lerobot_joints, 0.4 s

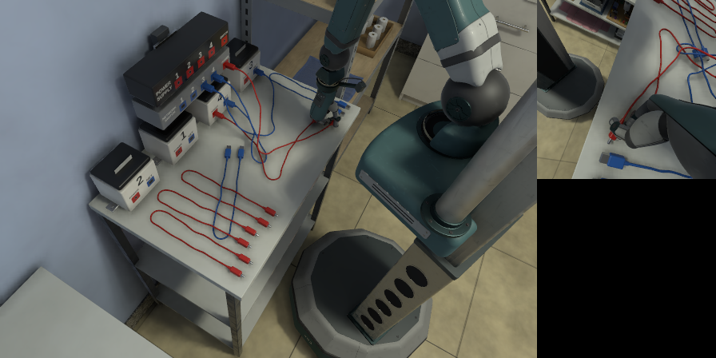R joints -3 41 131 8 -84, 381 -16 9, -3 -60 -80, 4 80 -60, 0, tips 44 52 114, 20 45 120, 5 40 64. Torso joints 714. Base. Camera -109 656 841, 42 -38 -82, -61 -79 5
{"j1.pos": -2.8, "j2.pos": 41.0, "j3.pos": 130.7, "j4.pos": 8.4, "j5.pos": -84.1, "grip.pos": 0, "thumb_x.pos": 43.6, "thumb_y.pos": 52.1, "thumb_z.pos": 113.8, "index_x.pos": 19.6, "index_y.pos": 45.1, "index_z.pos": 120.1, "middle_x.pos": 5.0, "middle_y.pos": 39.8, "middle_z.pos": 63.9, "t1.pos": 714.1, "forward.pos": 0.0, "left.pos": 0.0, "turn_left.pos": 0.0}

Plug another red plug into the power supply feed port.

{"j1.pos": -5.4, "j2.pos": 33.7, "j3.pos": 132.0, "j4.pos": 14.3, "j5.pos": -88.0, "grip.pos": 0, "thumb_x.pos": 25.8, "thumb_y.pos": 54.6, "thumb_z.pos": 116.7, "index_x.pos": 20.1, "index_y.pos": 40.8, "index_z.pos": 117.6, "middle_x.pos": 5.0, "middle_y.pos": 39.4, "middle_z.pos": 64.4, "t1.pos": 714.0, "forward.pos": 0.1, "left.pos": 0.0, "turn_left.pos": 0.0}
